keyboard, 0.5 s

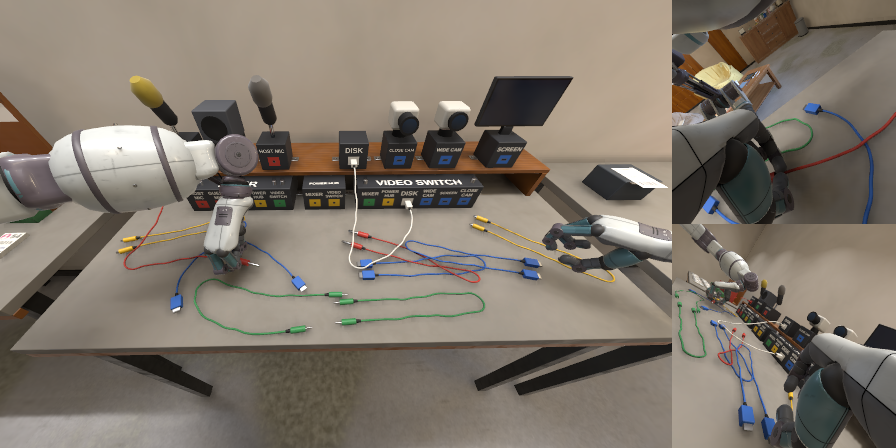R 503 415 319, -40 87 30, -69 -50 52, 9, tips 24 37 133, 26 80 136, 9 54 93. L -244 459 326, 0 100 1, 7 -1 100, 0, tips 24 -48 132, 28 -68 134, 9 -55 79. Base. Head 0 45. Camera 480, 0 71 71, 100 0 0

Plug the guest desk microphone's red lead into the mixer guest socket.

L> a29 r31 w30 i1 q29 l2
